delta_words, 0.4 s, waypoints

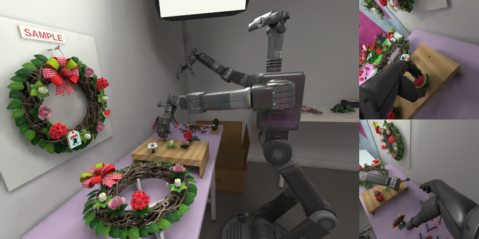R 47 27 1247, 7 88 -48, -99 0 -14, 96, tips 15 -12 123, 21 106 124, 4 106 125, -13 107 122, -28 104 102. L -122 362 963, 0 100 0, 54 0 84, 30, tips 15 -24 124, 24 -68 125, 6 -69 125, -10 -40 59, -21 -39 53. Base. Camera 404, -2 27 96, 100 7 0

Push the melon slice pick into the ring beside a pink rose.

R right 0 tipaway 0 L up 28 near 1 cw 1 close 15t501490498i499505499m500505499r499499498l500499499 B500500500
